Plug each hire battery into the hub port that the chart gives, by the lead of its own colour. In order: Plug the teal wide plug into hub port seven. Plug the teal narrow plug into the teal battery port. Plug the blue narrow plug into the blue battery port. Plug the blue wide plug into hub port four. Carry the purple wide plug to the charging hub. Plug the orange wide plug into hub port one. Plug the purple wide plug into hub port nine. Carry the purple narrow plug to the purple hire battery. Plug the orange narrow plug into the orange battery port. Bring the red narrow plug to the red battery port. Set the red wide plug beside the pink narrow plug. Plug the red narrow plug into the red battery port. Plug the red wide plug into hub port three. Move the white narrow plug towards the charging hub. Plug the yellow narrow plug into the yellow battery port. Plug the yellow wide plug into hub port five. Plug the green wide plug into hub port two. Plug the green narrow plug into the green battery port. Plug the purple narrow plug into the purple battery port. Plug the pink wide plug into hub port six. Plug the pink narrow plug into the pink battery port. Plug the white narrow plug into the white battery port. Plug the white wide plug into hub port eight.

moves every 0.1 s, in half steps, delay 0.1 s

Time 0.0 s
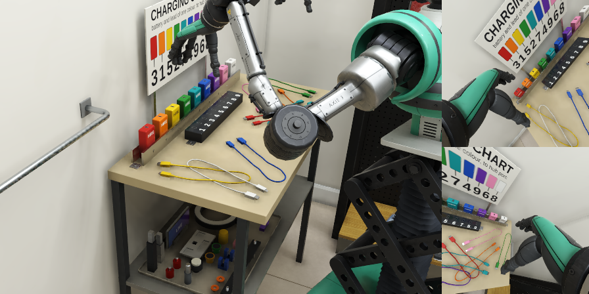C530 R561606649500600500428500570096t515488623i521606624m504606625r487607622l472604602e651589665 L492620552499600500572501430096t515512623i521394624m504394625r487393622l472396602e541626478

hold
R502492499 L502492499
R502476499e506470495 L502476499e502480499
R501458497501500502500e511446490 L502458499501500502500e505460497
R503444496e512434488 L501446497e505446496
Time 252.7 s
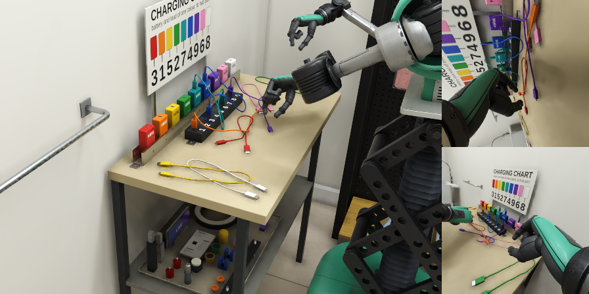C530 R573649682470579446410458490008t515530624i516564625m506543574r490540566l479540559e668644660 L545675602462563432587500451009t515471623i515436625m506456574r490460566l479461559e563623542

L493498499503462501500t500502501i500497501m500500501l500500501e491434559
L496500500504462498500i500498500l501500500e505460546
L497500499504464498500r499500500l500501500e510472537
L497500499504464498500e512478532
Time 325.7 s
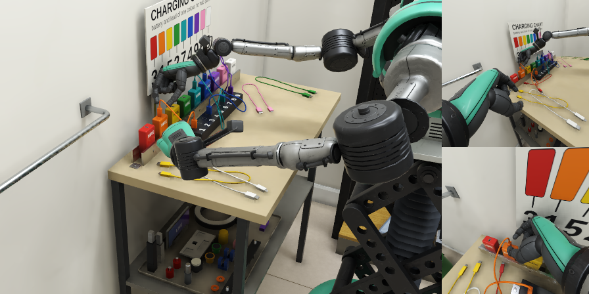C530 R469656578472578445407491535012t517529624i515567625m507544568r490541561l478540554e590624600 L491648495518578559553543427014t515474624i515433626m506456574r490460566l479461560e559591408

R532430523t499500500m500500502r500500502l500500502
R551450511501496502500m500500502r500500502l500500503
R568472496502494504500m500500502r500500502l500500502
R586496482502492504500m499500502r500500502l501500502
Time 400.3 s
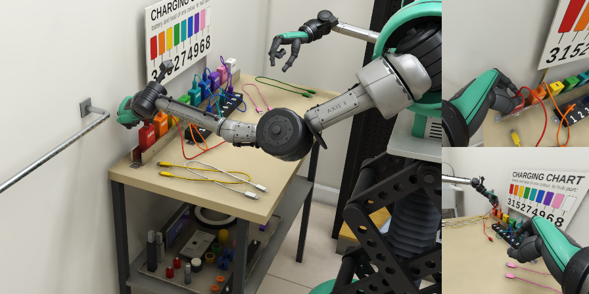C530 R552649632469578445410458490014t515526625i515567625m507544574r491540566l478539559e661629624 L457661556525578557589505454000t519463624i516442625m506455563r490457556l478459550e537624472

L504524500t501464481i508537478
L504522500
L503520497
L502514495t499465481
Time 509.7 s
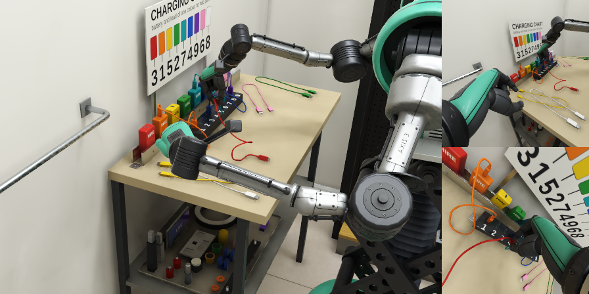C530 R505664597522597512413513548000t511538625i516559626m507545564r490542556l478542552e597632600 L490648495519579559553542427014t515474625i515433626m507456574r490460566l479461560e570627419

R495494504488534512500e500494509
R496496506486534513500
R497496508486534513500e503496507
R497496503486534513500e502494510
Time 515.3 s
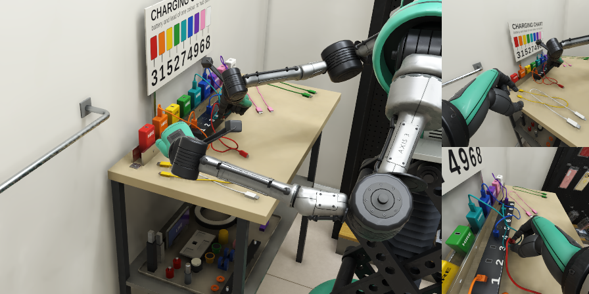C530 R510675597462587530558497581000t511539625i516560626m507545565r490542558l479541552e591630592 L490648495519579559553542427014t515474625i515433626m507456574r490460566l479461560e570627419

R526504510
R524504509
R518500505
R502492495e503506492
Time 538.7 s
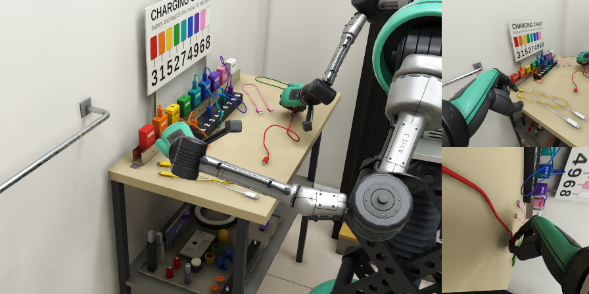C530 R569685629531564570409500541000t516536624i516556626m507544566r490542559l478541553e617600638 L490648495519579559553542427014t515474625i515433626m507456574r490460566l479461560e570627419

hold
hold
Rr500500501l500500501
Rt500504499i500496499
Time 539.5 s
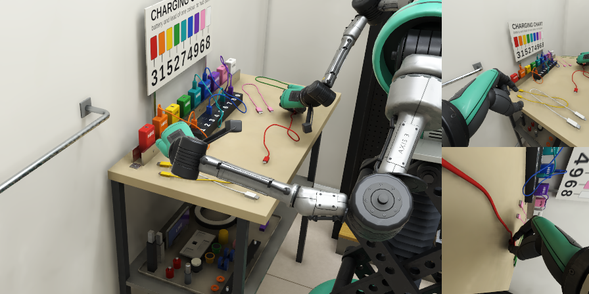C530 R569686629531564570409500541001t516535624i516557626m507544567r490542559l478541553e618601638 L490648495519579559553542427014t515474625i515433626m507456574r490460566l479461560e570627419

Rt500497500i500503500
Rt500494500i499507500m500500501r500500501l501500501
Rt500492500i499510500m500500502r500499504l500500502
Rt499495500r500499505l500500503
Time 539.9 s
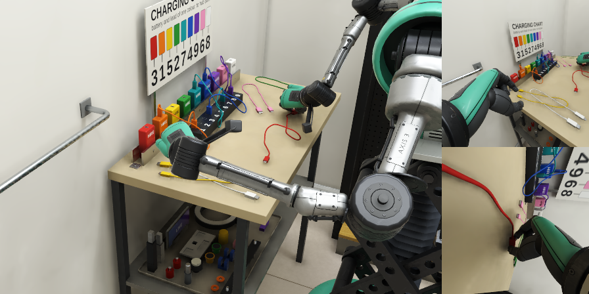C530 R569686629531564570409500541006t516531624i516560626m507545567r490542559l478541553e618601638 L490648495519579559553542427014t515474625i515433626m507456574r490460566l479461560e570628419

Rm500500502r500499505l500500503
Rm500500502r500499503
Rm500500502r500500502l500500502
Rm500500502
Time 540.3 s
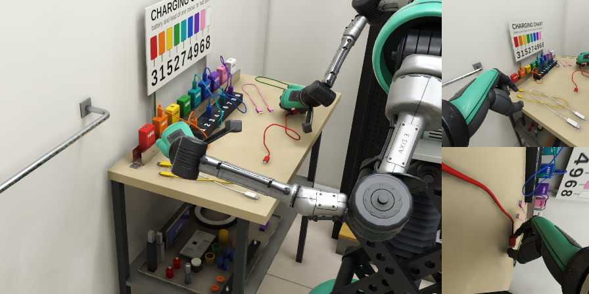C530 R569686629531564570409500541015t515526624i515568626m507544571r490540565l478541557e618601638 L490648495519579559553542427014t515474625i515433626m507456574r490460566l479461560e570628419

Rm500500502r500500501
R500498500m499500502l501499501
R500488500
R500476500m500500502
R500462500l500499501
R502454499m500499501
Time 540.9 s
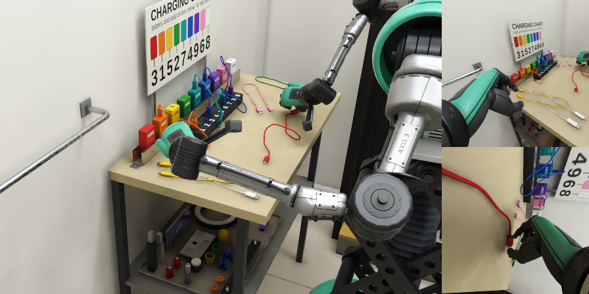C530 R569683629531564570409500541015t515526624i515568626m506544573r490540566l478540559e619600638 L490648495519579559553542427014t515474625i515433626m507456574r490460566l479461560e570628419

R502458499
R500470500l501500500
R498484501
R500494500
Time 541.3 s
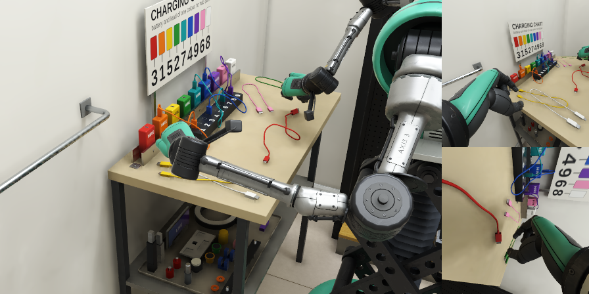C530 R569675629531564570409500541015t515526624i515568626m506543574r490540566l478539559e622596640 L490648495519579559553542427014t515474625i515433626m507456574r490460566l479461560e570628419

hold
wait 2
Re504506498
Re522524499
R500500500e534538498
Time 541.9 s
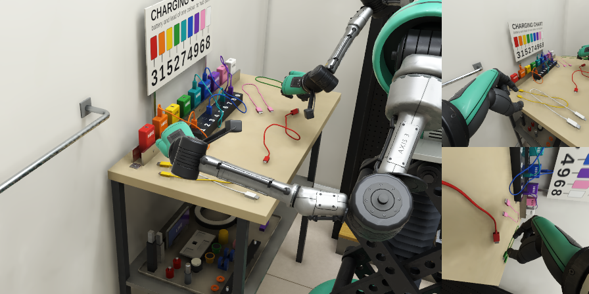C530 R569675629531564570409500541015t515526624i515568626m506543574r490540566l479539559e623596640 L490648495519579559553542427014t515474625i515433626m507456574r490460566l479461560e570627419

Re538544496
R500500500e537542495
Re536542493
Re535540489
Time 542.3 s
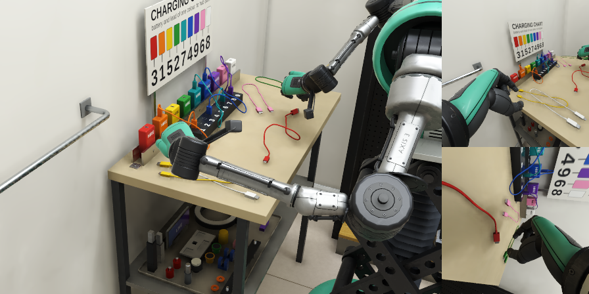C530 R569675629532564570409500541015t515526624i515568626m506543574r490540566l479539559e630605639 L490648495519579559553542427014t515474625i515433626m507456574r490460566l479461560e570627419

Re534538487
Re533538485
Re532538484
Re531538482
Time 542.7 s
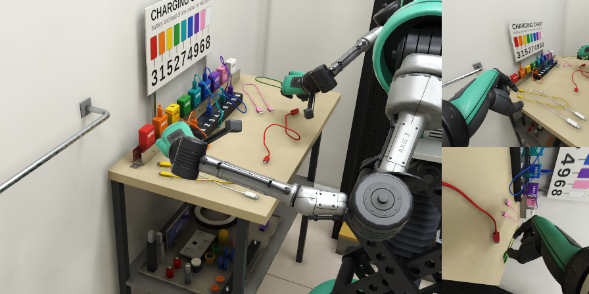C530 R569674629532564570409500541015t515526624i515568626m506543574r490540566l479539559e637613637 L490648495519579559553542427014t515474625i515433626m507456574r490460566l479461560e570627419

R499500498e531538480
R501500497498500501500e531540476
Re532542473
R500500500e530542469
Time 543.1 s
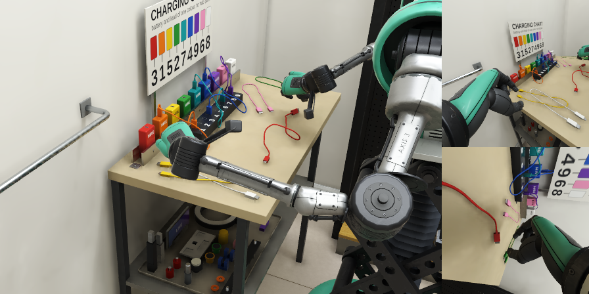C530 R569675629532564570409500541015t515526624i515568626m506543574r490540566l479539559e644621633 L490648495519579559553542427014t515474625i515433626m507456574r490460566l479461560e570627419

Re530544463
Re530544458
Re530544454
Re529546448
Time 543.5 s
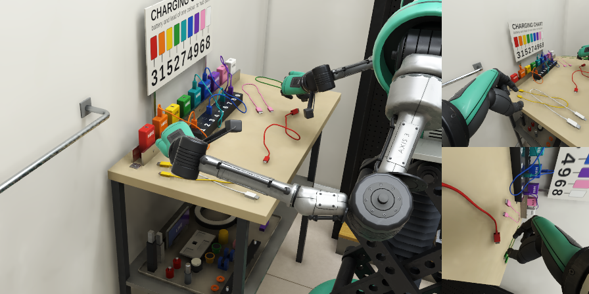C530 R569675629531565570409500541015t515526624i515568626m506543574r490540566l479539559e650630625 L490648495519579559553542427014t515474625i515433626m507456574r490460566l479461560e570627419

Re529546441
Re526546434
Re522544427
R500498500i500499500e519536435 L503500503t500499500i500501500
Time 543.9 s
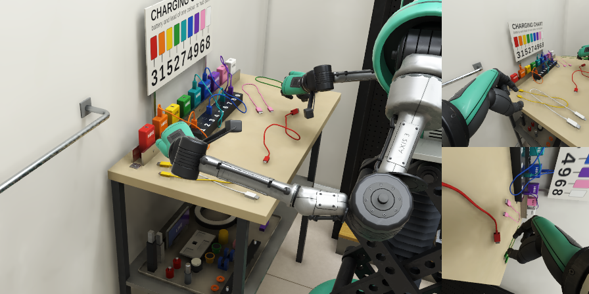C530 R569675629532564570409500541015t515526624i515568626m506543574r490540566l479539559e656640613 L490648495519579559553542427014t515474625i515433626m507456574r490460566l479461560e570627419

R498496501495498504500e516516467 L512504512499496498500
R496490502490494507500e516498497 L525510526497492493500
R493484505480488509500 L541516548495488489500
R493480505474484511500 L554520564494484485500
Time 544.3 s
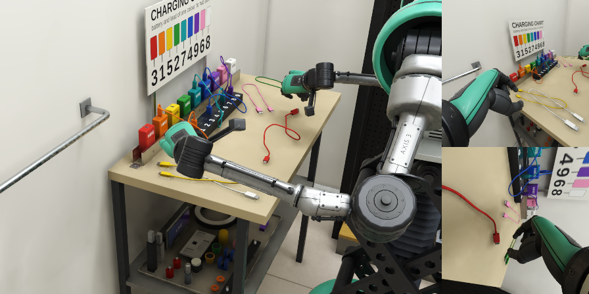C530 R569674629530567568408500540014t515526624i515568626m506543574r490540566l479539559e660644605 L492649496519579559555541427013t515473625i516433626m507456574r490460566l479461560e572627418

R492476506471484513500 L565524572493480484500e523486479
R492474506469484514500 L570526574493478484500
R489474505467482515500 L571526576495478483500
R489476505467482515500 L571526576496478482500
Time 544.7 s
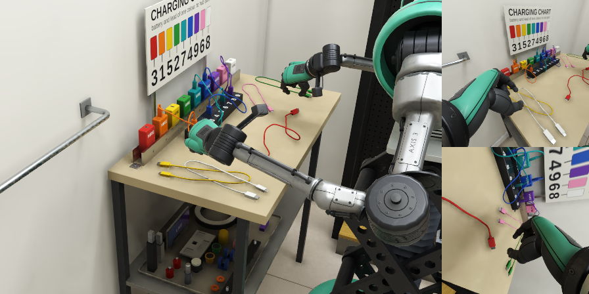C530 R566670630515582555404498529014t515526624i515567626m506543574r490540566l479539559e665639609 L506654512520579557569530434013t515473625i516433626m507456574r490460566l479461560e576625414

R490476507467482515500 L571526576498478481500e514530518
R490476507469482514500 L569526577498478481500e531560541
R491478509469484514500 L569526577498478481500e548576560
R491478509467484515500 L568524575498476481500e561578574
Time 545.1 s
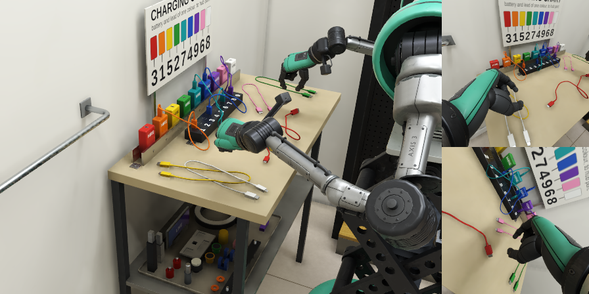C530 R563665630500594535402494516014t515526624i515567626m506543574r490540566l479539559e670634614 L521660528522578559582518446013t515473625i516433626m507456574r490460566l479461560e580631418

R490478507467482515500 L567526573500476480500e570572580
R490478507467482515500 L560528567499478483500
R488478507467482515500 L551534556501482487500
R488478507467482515500 L537542538500486489500
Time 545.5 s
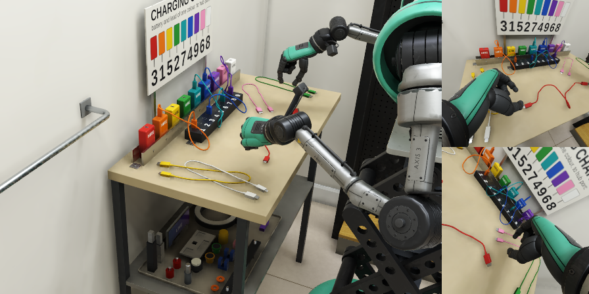C530 R560661631487598512401486506014t515526624i515567626m506543574r490540566l479539559e673629617 L535666544523574563591506460013t515473625i516433626m507456574r490460566l479461560e594645434

R487478506467484515500 L520546520499490494500
R487478506467484515500 L508544508
R487480506469482514500e477512503 L503534501501498497500
R487480506469482514500 L500522500
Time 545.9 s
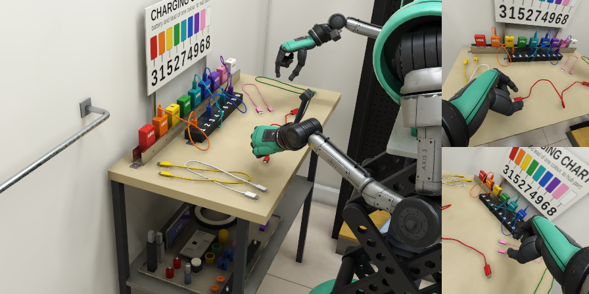C530 R557656632477596487403477498014t515526624i515567626m506543574r490540566l479539559e672627620 L540675550522573564594501467013t515473625i516434626m507456574r490460566l479461560e602649441

R487480506467482515500
R487480506467482515500
R487482506468484512500
R489484505474486509500
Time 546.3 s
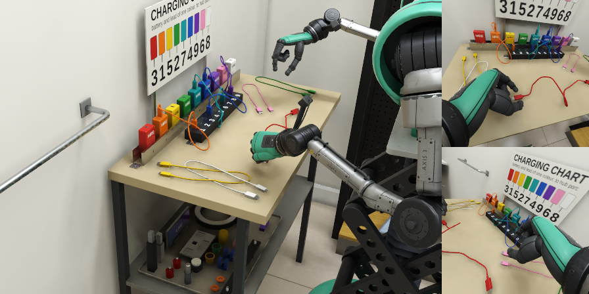C530 R555652632471588462406466492014t515526624i515567626m506543574r490540566l479539559e665631620 L540678550522573565594500467013t515473625i516434626m507456574r490460566l479461560e602649441

R493488503482490508500
R495492502490494507500
R498496501495496502500
hold
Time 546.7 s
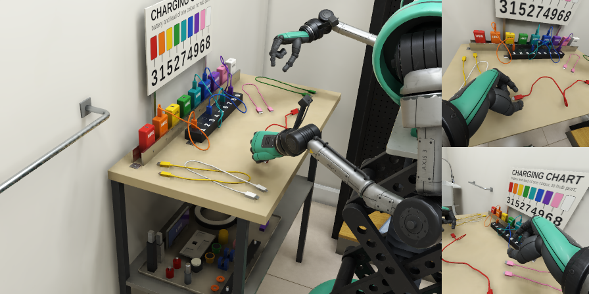C530 R553649633469579447410458491014t515526624i515567626m506543574r490540566l479539559e659633620 L540678550522573565594500467013t515473625i516434626m507456574r490460566l479461560e602649441

hold
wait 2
L498506505498500501500
L496512511
L495520518
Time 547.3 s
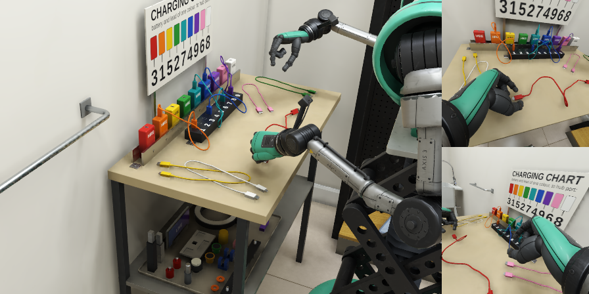C530 R553649633470579446410458490014t515526624i515567626m506543574r490540566l479539559e658633620 L540678550522573564594500467013t515473625i516434626m507456574r490460566l479461560e602649441

L494526520498500501500
L495524518
L496520511
L499516503
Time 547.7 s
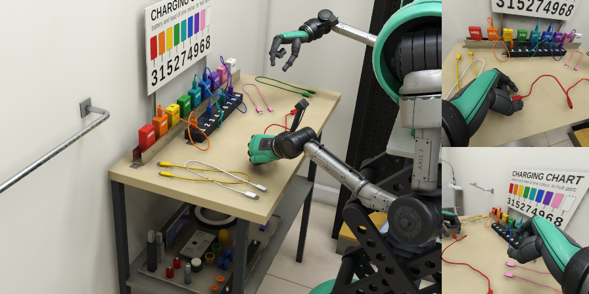C530 R553649633470579446410459490014t515526624i515567626m506543574r490540566l479539559e658633620 L539683554522574564594500467013t515473625i516434626m507456574r490460566l479461560e601651445

L500512500
L500510500
L500506500
hold
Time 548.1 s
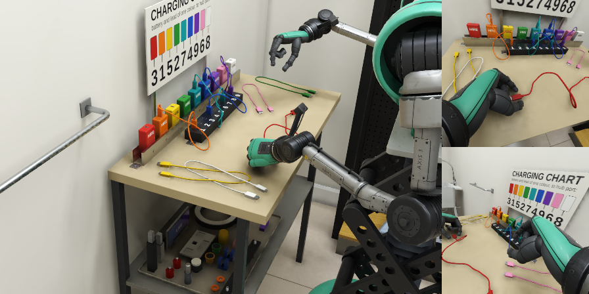C530 R553649633470579446410458490014t515526624i515567626m506543574r490540566l479539559e658633620 L539686554522574564594500467013t516473625i516434626m507456574r490460566l479461560e601651446

Lt499499499
Li499501499
Lt498499499
Lt499498500i500504500
Lt499497500
Li500504500
L502502499t499496500i500506500
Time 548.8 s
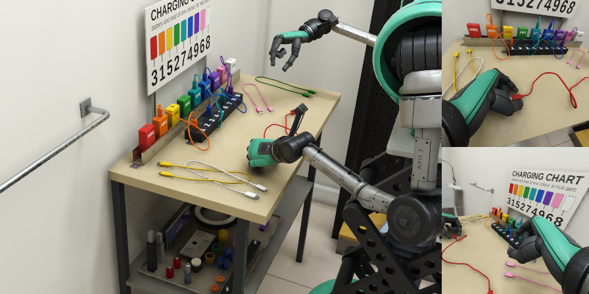C530 R553649633470579446410458490014t515526624i515567626m506543574r490540566l479539559e658633620 L539686554522574564594501467010t516471624i516436626m507456574r490460566l479461560e601651446

Li500506500
Lt499497500i500506500
Lt500496500i501506500
Lt499500500i500502499
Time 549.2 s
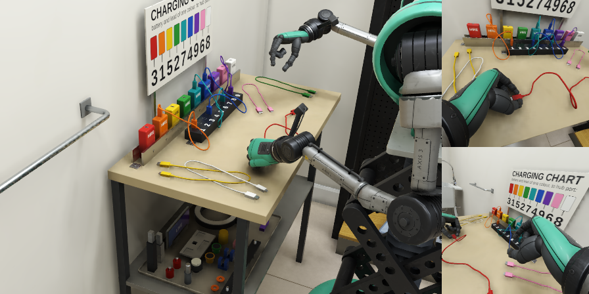C530 R553649633470579446410458490014t515526624i515567626m506543574r490540566l479539559e658633620 L539686554522574564594501467004t516468624i516441626m507456574r490460566l479461560e601651446

L500502500500502500500t500496499i501506498m500500499r500500499l500500499
L493502503500514500500m500500497r500500497l500500498
L485500505500528500500t500495499l500500497
L478500505500536500500m500500497r500500497
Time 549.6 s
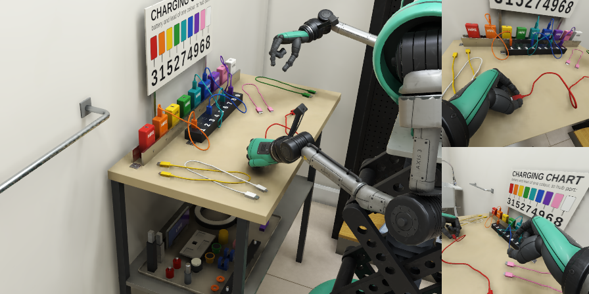C530 R553649633470579446410458490014t515526624i515567626m506543574r490540566l479539559e658633620 L539686554523574564594501466003t516468624i516443626m507456573r490460565l479461559e598651445

R497500499 L477500503500536500500
L477500503500536500500t499495499m500500498r500499498l500499498
L480500504500536500500
L480500504500536500500
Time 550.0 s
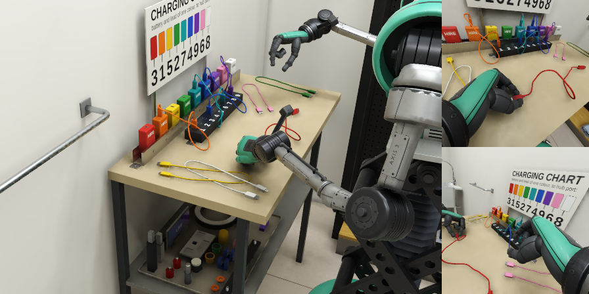C530 R553649633470579446410459490014t515526624i515567626m506543574r490540566l479539559e658633620 L535686555537574556583501444003t516468625i516444626m507456570r490460562l479461556e578646441

L478500505500536500500
L478500505500536500500
L481500506500536500500
L481500506500536500500
